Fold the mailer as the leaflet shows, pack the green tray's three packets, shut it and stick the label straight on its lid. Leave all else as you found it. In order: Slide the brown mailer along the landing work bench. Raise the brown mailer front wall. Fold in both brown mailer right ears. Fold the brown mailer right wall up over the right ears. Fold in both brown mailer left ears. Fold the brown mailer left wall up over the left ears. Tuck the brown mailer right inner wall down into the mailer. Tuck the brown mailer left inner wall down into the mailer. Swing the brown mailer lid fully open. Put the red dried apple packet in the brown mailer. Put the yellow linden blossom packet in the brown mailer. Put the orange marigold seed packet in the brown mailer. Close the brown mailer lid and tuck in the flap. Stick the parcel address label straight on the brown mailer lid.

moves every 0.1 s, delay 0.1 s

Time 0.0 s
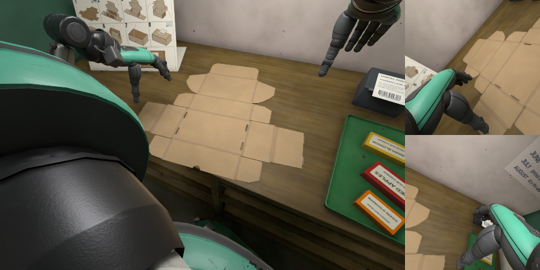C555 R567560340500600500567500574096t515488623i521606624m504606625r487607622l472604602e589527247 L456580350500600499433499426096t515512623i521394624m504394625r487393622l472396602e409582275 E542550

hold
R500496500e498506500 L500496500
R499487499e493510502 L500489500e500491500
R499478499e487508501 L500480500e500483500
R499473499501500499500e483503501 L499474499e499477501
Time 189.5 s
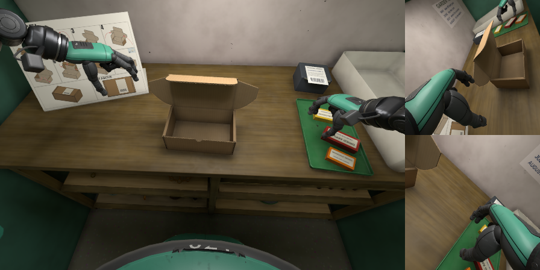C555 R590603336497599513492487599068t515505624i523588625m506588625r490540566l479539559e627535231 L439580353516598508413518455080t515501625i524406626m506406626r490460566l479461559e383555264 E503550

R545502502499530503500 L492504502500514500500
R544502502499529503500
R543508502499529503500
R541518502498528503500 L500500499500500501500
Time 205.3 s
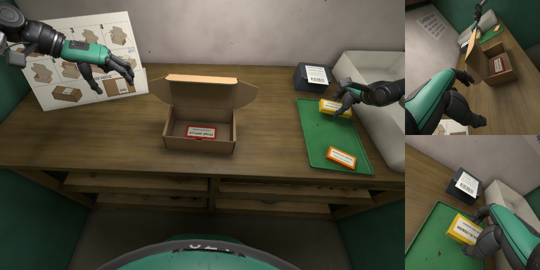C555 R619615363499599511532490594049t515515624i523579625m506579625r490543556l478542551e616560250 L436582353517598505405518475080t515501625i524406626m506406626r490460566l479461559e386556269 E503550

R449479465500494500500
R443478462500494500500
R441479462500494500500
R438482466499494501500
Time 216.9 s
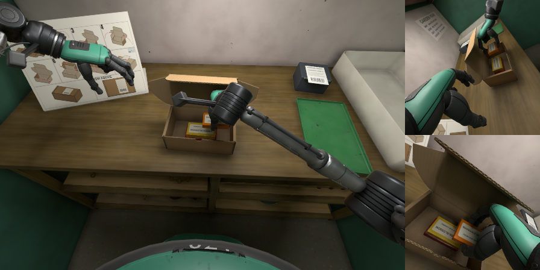C555 R505603341492599510510491599045t515513624i524573625m507574625r490542556l478541551e581581271 L436582354517598505405518475080t515501625i524406626m506406626r490460566l479461559e386556270 E503550

R479531508
R494531505
R501525502
R502516500
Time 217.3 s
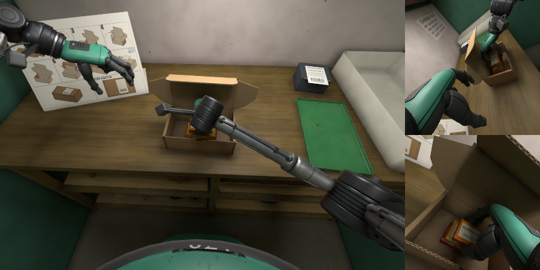C555 R497614344493599510510491599045t515513624i524573625m507574625r490542556l478541551e571583273 L436582354517598505405518475080t515501625i524406626m506406626r490460566l479461559e387556270 E503550

R501507500
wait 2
Rt500510499i500496499m500496499r500501500l500501500
Rt500503500i500499500m500499500l500501500
Rt500499500i500501500m500501500r500499500l500499500
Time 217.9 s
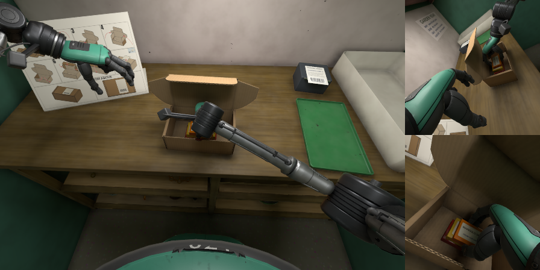C555 R497618344492599510510491599045t515513624i524573625m507574625r490542556l478541551e571584271 L436582354517598505405518475080t515501625i524406626m506406626r490460566l479461559e386556270 E503550

Rt500499500i500501500m500501500r500499500l500499500
Rt500498500i500502500m500502500
Rt500498500i500502500m500502500
Rt500495500i500507500m500507500r500500501l501500501
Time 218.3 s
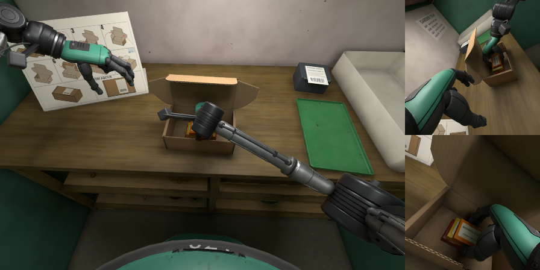C555 R497618344492599510510491599050t515511624i524576625m507576625r490541556l478541551e571584271 L436582354517598505405518475080t515501625i524406626m506406626r490460566l479461559e386556270 E503550

Ri500509500m500508500r500500504l501498503
Rt500498500r500499504l501499505
Rt500501500r500499507l500499503
Rl500500502
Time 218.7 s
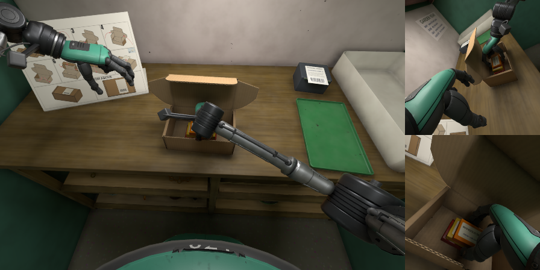C555 R497618344492599510510491599062t515507624i524584625m507584625r490541560l478539555e571584271 L436582354517598505405518475080t515501625i524406626m506406626r490460566l479461559e386556270 E503550

Rr500500504l500500502
R500497500r500500502
R500484498r500500502
R503470496l501500502e504493508
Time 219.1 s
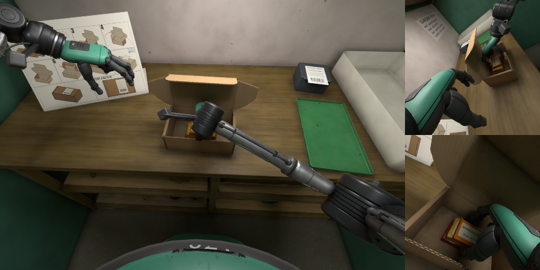C555 R497617344492599510510491599061t515509624i524585625m507584625r490540565l478539557e571584271 L436582354517598505405518475080t515501625i524406626m506406626r490460566l479461559e386556270 E503550

R521466493
R542470490
R560481488l500500501
R568491487e557487471
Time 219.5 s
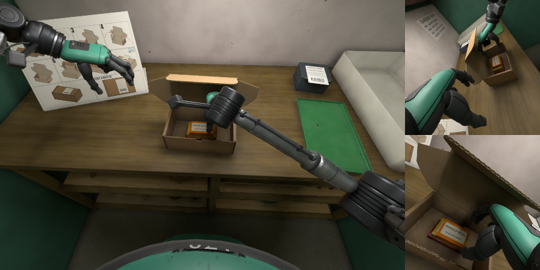C555 R508604341492599511510490599061t515509624i524585625m507584625r490540566l479539559e579582271 L436582354517598505405518475080t515501625i524406626m506406626r490460566l479461559e387556270 E503550

R572497487e560481465
R569497489e556475463
R558497491
R544497493
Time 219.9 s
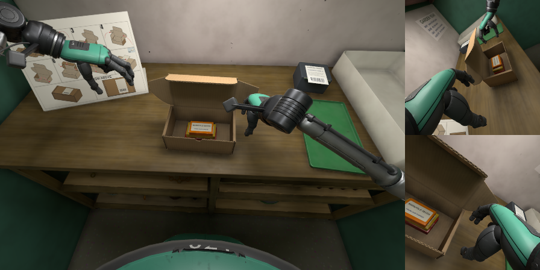C555 R536602336492599510510490599061t515509624i524585625m507584625r490540566l479539559e602575257 L436582354517598505405518475080t515501625i524406626m506406626r490460566l479461559e386556270 E503550

R524499496
R509499499
R501500500
hold
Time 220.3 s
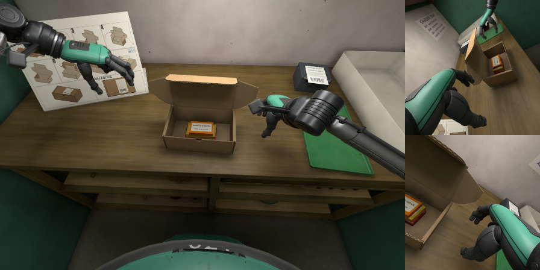C555 R545602335492599510510491599061t515509624i524585625m507584625r490540566l479539559e611568250 L436582354517598505405518475080t515501625i524406626m506406626r490460566l479461559e386556270 E503550

hold
hold
R502497501503494501500t500495500i499505500m499506500
R504494503506487502500t500491500i499509500m499510500
R507490504509480504500
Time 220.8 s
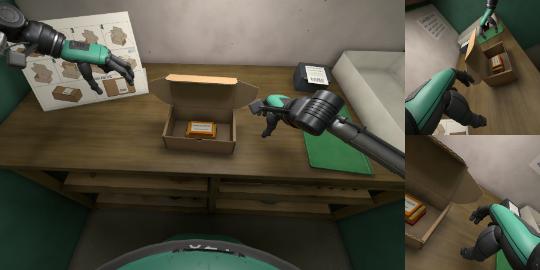C555 R545602335491599511508490599063t515508624i524586625m507585625r490540566l479539559e612567249 L436582354517598505405518475080t515501625i524406626m506406626r490460566l479461559e386556270 E503550

R508489504511475505500i500505500m500505500
R509487505512472506500
R509487505512472506500
R508487506511476505500
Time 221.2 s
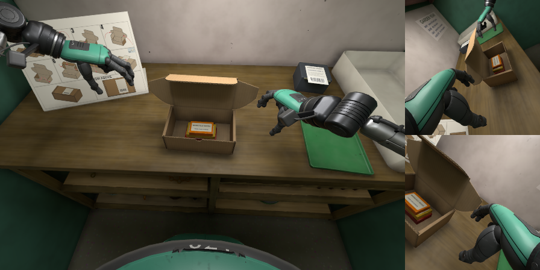C555 R547597337480596520476476594079t515500624i523594625m506594626r490540566l479539559e621556242 L436582354517598505405518475080t515501625i524406626m506406626r490460566l479461559e386556270 E503550

R507490505509480505500
R506491505508482504500
R507492505508483504500e500499499 L500500500501502497500
R507492505508483504500e496514498 L501499501501504494500
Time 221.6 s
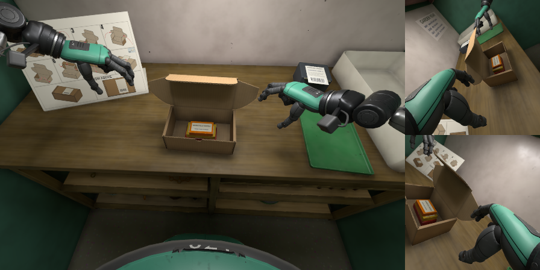C555 R550593339467591524451462579080t515500624i523594625m506594626r490540566l479539559e624546240 L436582354517598505405518475080t515501625i524406626m506406626r490460566l479461559e386556270 E503550

R506492504508482504500e493524498 L501499501502505492500
R506490505510479504500 L502499502503509488500
R507488507512475505500 L502499502504513483500
R508487507513472506500 L503499504505516479500
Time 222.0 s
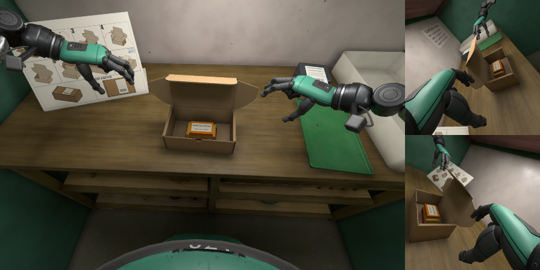C555 R552589341456586525436451559080t515500624i523594625m506594626r490540566l479539559e621554240 L437582354529596505406529483080t515501625i524406626m506406626r490460566l479461559e388559271 E503550

R508487508513471506500 L503500504506516478500
R506487509512471506500 L507500507506517479500
R503487511512472505500 L513499509507518481500
R490489518514474503500 L527498515509518485500
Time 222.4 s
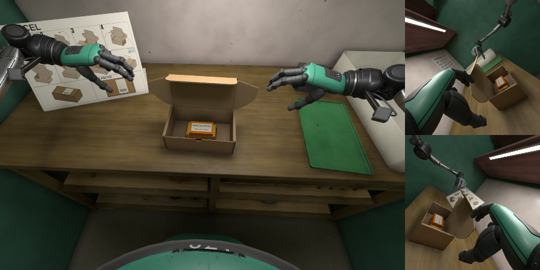C555 R555583344440577519425437520080t515500624i523594625m506594626r490540566l479539559e612566251 L439581356557582503418557507080t515501625i524406626m506406626r490460566l479461559e397563278 E503550

R472492528515476501500 L541498521511518491500
R455495531513480499500 L551498520511515496500
R446498528510486499500e459489546 L555499513508510499500
R449500518506493499500 L548501505504505500500
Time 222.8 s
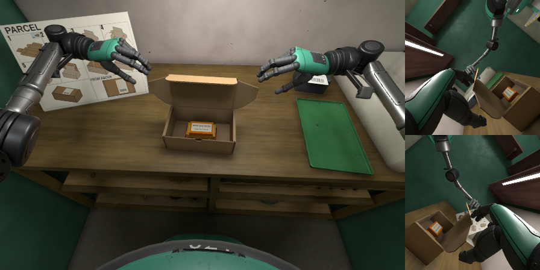C555 R545579353432572512427434482080t515500624i523594625m506594626r490540566l479539559e596566274 L455579363570572498433566534080t515501625i524406626m506406626r490460566l479461559e415557295 E503550

R457500508 L539501499
R473501502501500499500 L524501498
hold
L501500500
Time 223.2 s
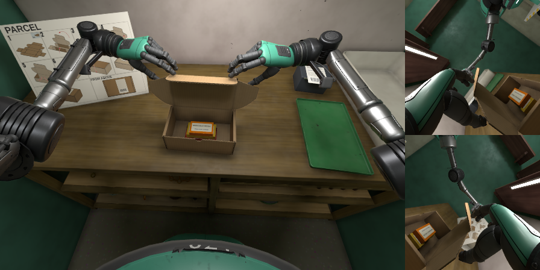C555 R529580359431572511428436473080t515500624i523594625m506594626r490540566l479539559e587564282 L471580364570572497435565540080t515501625i524406626m506406626r490460566l479461559e422559297 E503550

hold
R500500500
hold
hold
R500503500 L500503500
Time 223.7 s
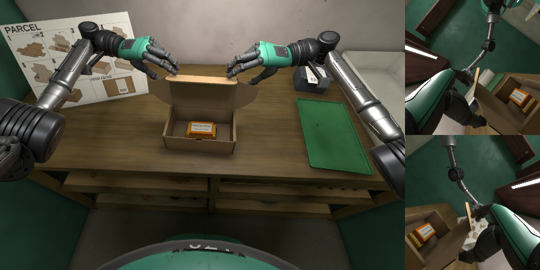C555 R527580359432572511428436473080t515500624i523594625m506594626r490540566l479539559e587565282 L472580363570572497435565540080t515501625i524406626m506406626r490460566l479461559e422560296 E503550

R500507500 L500507500
R500511499 L500512500
R500514499 L500514500
R500514499498502500500 L499515499499499501500
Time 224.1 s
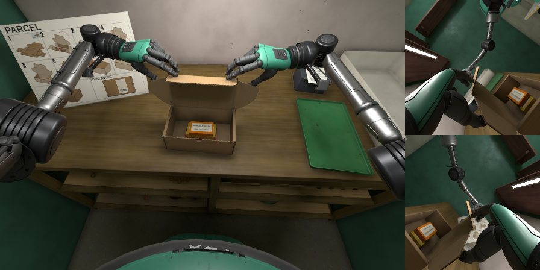C555 R527582359432572511428436473080t515500624i524595625m506594626r490540566l479539559e586565282 L472582363570572497435565540080t515501625i524406626m506406626r490460566l479461559e422560297 E503550

R499512498496506500500i500498500 L499513498497496501500
R499508494491512500500i500497500 L499509495492489502500e479520480
R499505490486517502500 L499505490486483501500t500496501i500504501m500504500
R497505488484520506500m500497500e523518464 L501505487483480497500t501494501i500504501m500506500r500500498l500500499
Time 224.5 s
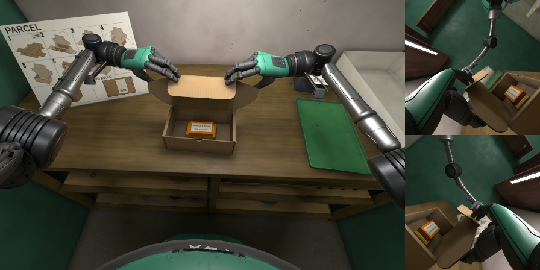C555 R527586358432572512427435480081t514500624i524595625m506596625r490540566l479539559e588569278 L471586363570572498433566535082t515501625i524404625m506404625r490460566l479461559e420564293 E503550

R495506487487521511500t501499500m500496500 L503507486485479492500r500500497l500500498
R493509484495519515500t504499501i500499501m500495501 L505510483491480486500
R491513481502517518500m499494501 L506513479498482482500t503497500
R490514482508516519500t506500501i500500501 L507515479504484479500l501500499
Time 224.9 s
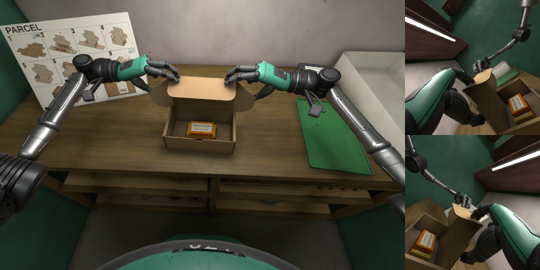C555 R526587353428567518434426511081t511499624i524594625m507597625r490540566l479539559e595578263 L472587358574567503433574503078t512497625i524407626m507403625r490460564l478461558e410577277 E503550

R490514485511515519500t505501500m499497500 L507515483507485480500
R492513490511513516500t504507501i500497500m499495500r500500498l500500499 L507514488507487483500r500499499
R494511494508510512500t502507501m499496500 L506511492506490487500
R496507498504506506500r500500497l500500498 L505508496504494493500r500499499l500500499
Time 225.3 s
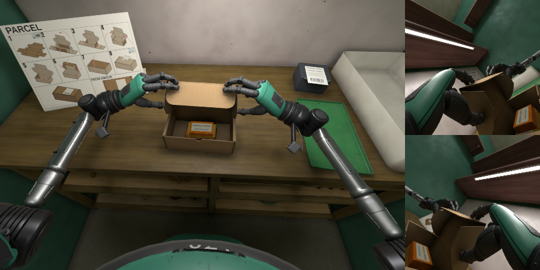C555 R522591347420541543460409511080t513501625i524593626m507598625r490540566l479539559e587591246 L474591351587541527459591497074t512495625i524407626m507403625r490460563l479461557e413590260 E503550

R498504500501503502500 L503505499501498497500r500500498
Rr500501498 L502503501l500499498
Rl501501499 Lr500499498
Rr500501499 Lr500499498l500499498
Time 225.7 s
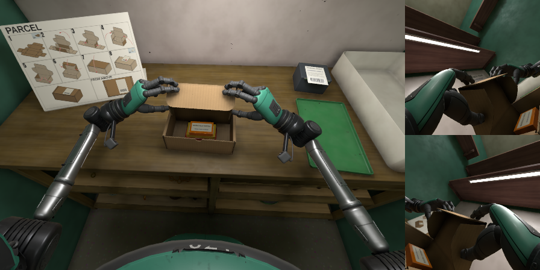C555 R521592346420534549466407509076t513504625i524593626m507599625r490540563l478539557e583594242 L475592350588533533465594498075t513495625i524407626m507403625r490459561l479460555e417593256 E503550

R499504499502500500500r500500499l500500499 L501504499502501500500r500499498
R498507495508498499500l500500499 L501508494508502499500t502502501
R497512489515496498500r500500499e493503501 L501512489515504499500t502502500
R497517484522493497500e492503504 L500517484522507499500t502501500
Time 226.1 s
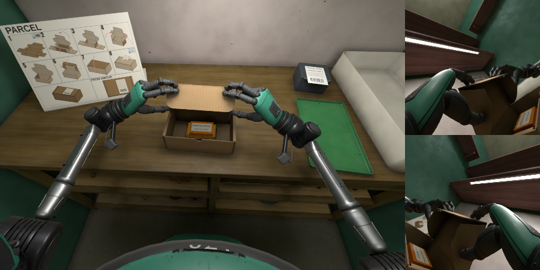C555 R521592345420532550465406504076t513504625i524593626m506599625r490541562l478540556e582594242 L475592349589531533466594503075t513495625i524407626m507403625r490458559l479459554e418593256 E503550

R497519484523492496500e492502507 L499519484524509500500t502499500r499500501
R498517488520492495500r500500499e495500510 L499517488520508501500l500501501
R499512493514494495500l500500499 L500512493514506502500r500501502
R499507497 L501507496l501501502
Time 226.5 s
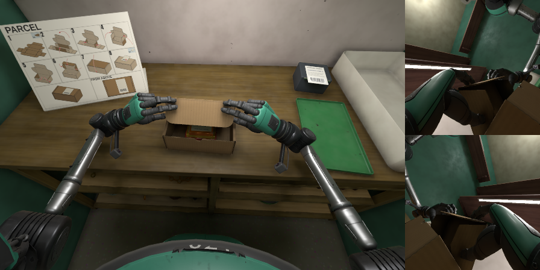C555 R520598338416521550462412473076t513504625i524592626m506598625r490541561l479540556e579595244 L474598343592520532469588534076t513497625i524408626m506403625r490458559l478459554e420593259 E503550

hold
hold
hold
L499497498
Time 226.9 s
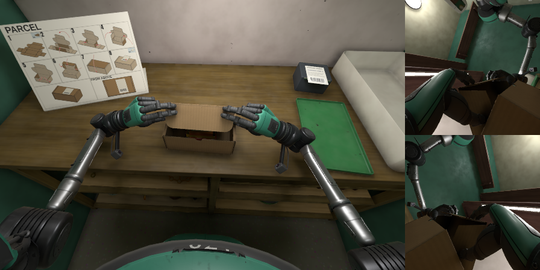C555 R520599337415520550461414467076t513504625i524592626m506598625r490541561l478540555e579595245 L474599341593519531469586541076t513497625i524408626m506404625r490459561l479460555e421592260 E503550

L496493496499501502500
L496489500495503509500m500505500e483493500
L498487506491506517500t501496500i500502500
L499486510489507521500t501504499i500498499m500497500r500500502l500500502
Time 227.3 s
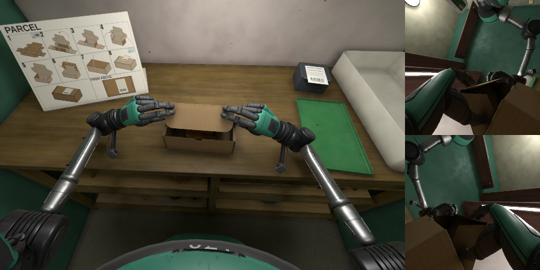C555 R520599337415520549461414467076t513504625i524593626m506598625r490541561l478540555e579595245 L473597340593525529465585539074t514497625i524408626m506409625r490459561l479460556e417592259 E503550

L499487510489506520500t500506498
Re491503499 L499492507493504513500t500506499r500500502
Re481507498 Lt500502500r500500502l500500502
Re481507498 Lr500500502
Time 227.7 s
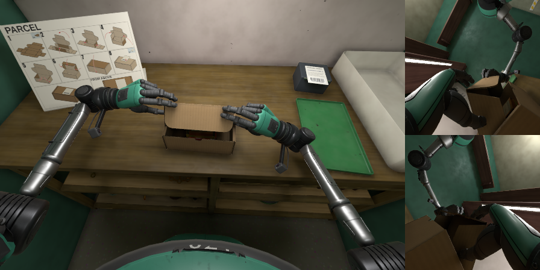C555 R520599337415520549461414467077t513504625i524593626m506598625r490541561l478540555e578595245 L472593343585551516447578532080t515501624i524406625m506406625r490459563l479461557e410585266 E503550

Lr500500502
Ll500500501
Lr500501501
R500500500500500500500
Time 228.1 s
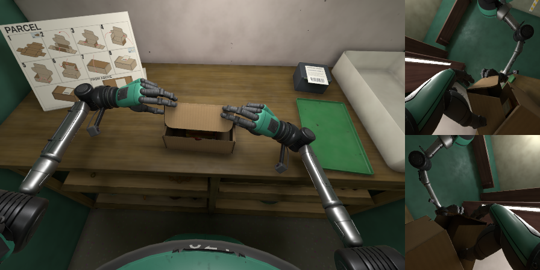C555 R520599337415520549461414467077t513504625i524593626m506598625r490541561l478540555e574597244 L472593343584551516446578532080t515501624i524406625m506406625r490459565l478461559e410585266 E503550

hold
hold
R500501501
hold
R502496498497503499500 L500501501498501503500
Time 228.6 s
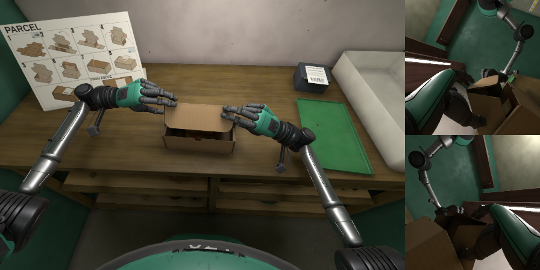C555 R520599337415520549461414467076t513504625i524593626m506598625r490541561l478540555e574597244 L472593343584551516447578532080t515501624i524406625m506406625r490460566l478461559e410585266 E503550

R509483491489511495500 L500504501494503511500
R514472485482519492500 L500506500492505515500
R512469485479522492500t501503500m500497500 L500507497495503511500
R507475490479522493500t501494499i500503500m501501500r500499505l501499505 L500508495498501505500m500503501
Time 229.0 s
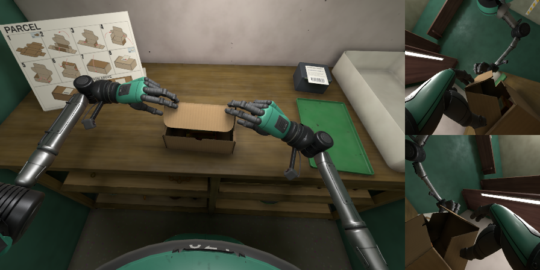C555 R524592334427536559450414490071t514506626i524591626m506593625r490541561l478540555e579597232 L472595343577563507438573529082t515501624i524405625m506403625r490460566l478461559e409582268 E503550

R500483496482519495500e534482476 Lm500504501
R495488499486516495500
R493491500487515496500r500500502l500500501 Lm500505501
R493493499489512496500e538473509 Li499502501
